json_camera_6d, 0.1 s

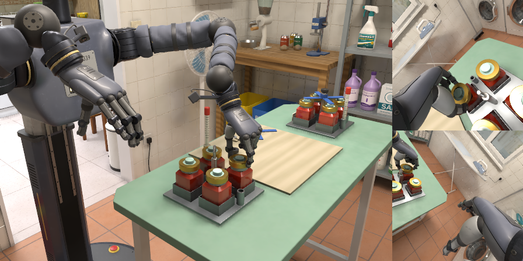R -164 5 681, 1 92 39, 96 9 -26, 96, tips 15 -12 123, 21 106 124, 4 106 125, -13 107 122, -28 104 102. L 116 76 961, 1 92 39, -61 -31 73, 33, tips 16 -13 124, 14 -77 125, 6 -44 64, -9 -41 58, -21 -40 52. Base. Camera 557, -1 -92 -39
{"right": {"position": [-0.164, 0.005, 0.681], "rotation": [0.276, -0.377, 0.884, 0.961, 0.095, -0.259], "gripper": 0.096, "thumb": [0.015, -0.012, 0.123], "index": [0.021, 0.106, 0.124], "middle": [0.004, 0.106, 0.125], "ring": [-0.013, 0.107, 0.122], "little": [-0.028, 0.104, 0.102]}, "left": {"position": [0.116, 0.076, 0.961], "rotation": [-0.793, 0.248, -0.556, -0.609, -0.307, 0.731], "gripper": 0.033, "thumb": [0.016, -0.013, 0.124], "index": [0.014, -0.077, 0.125], "middle": [0.006, -0.044, 0.064], "ring": [-0.009, -0.041, 0.058], "little": [-0.021, -0.040, 0.052]}, "base": [0.000, 0.000, 0.000]}

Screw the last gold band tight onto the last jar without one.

{"right": {"position": [-0.164, 0.005, 0.681], "rotation": [0.276, -0.376, 0.885, 0.961, 0.095, -0.259], "gripper": 0.096, "thumb": [0.015, -0.012, 0.123], "index": [0.021, 0.106, 0.124], "middle": [0.004, 0.106, 0.125], "ring": [-0.013, 0.107, 0.122], "little": [-0.028, 0.104, 0.102]}, "left": {"position": [0.117, 0.077, 0.962], "rotation": [-0.946, 0.138, -0.293, -0.323, -0.370, 0.871], "gripper": 0.018, "thumb": [0.015, -0.035, 0.121], "index": [0.017, -0.054, 0.120], "middle": [0.006, -0.044, 0.064], "ring": [-0.010, -0.042, 0.056], "little": [-0.021, -0.040, 0.052]}, "base": [0.000, 0.000, 0.000]}
